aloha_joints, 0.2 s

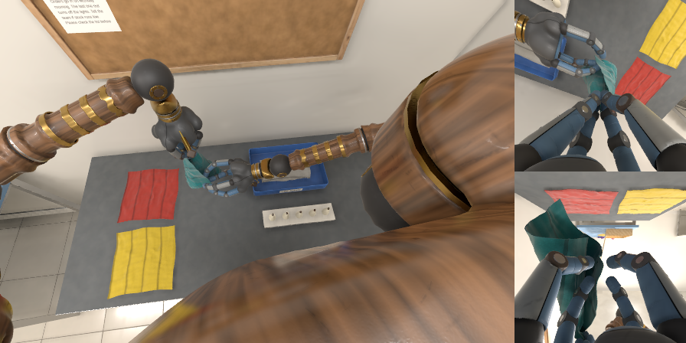R joints 72 61 -142 112 39 9 -47, 476 -25 1064, 36 88 -31, -57 47 67, 36, tips 0 -28 179, 28 0 179, 0 28 178, -28 0 179. L joints 28 71 -89 119 73 -100 48, 519 -10 1241, 0 0 -100, -74 67 1, 2, tips 0 10 182, 9 0 183, 2 -11 184, -10 2 184. Torso joints 638. Base. Head -28 64. Camera 92 -31 1861, 38 -20 -90, -46 -89 0
[0.480, 1.235, -1.560, 2.074, 1.280, -1.742, 0.833, 0.01, 0.000, 0.010, 0.182, 0.009, 0.000, 0.183, 0.002, -0.011, 0.184, -0.010, 0.002, 0.184, 1.262, 1.066, -2.485, 1.963, 0.686, 0.159, -0.829, 0.19, 0.000, -0.028, 0.179, 0.028, 0.000, 0.179, 0.000, 0.028, 0.178, -0.028, 0.000, 0.179, 0.638, 0.000, 0.000, 0.000, -0.480, 1.119]

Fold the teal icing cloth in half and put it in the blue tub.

[0.480, 1.235, -1.560, 2.075, 1.279, -1.742, 0.834, 0.00, 0.000, -0.017, 0.164, -0.031, 0.000, 0.157, 0.000, 0.031, 0.157, 0.032, 0.000, 0.157, 1.262, 1.066, -2.485, 1.964, 0.686, 0.160, -0.829, 0.14, 0.000, -0.023, 0.179, 0.023, 0.000, 0.179, 0.000, 0.024, 0.178, -0.023, 0.000, 0.179, 0.638, 0.000, 0.000, 0.000, -0.480, 1.119]
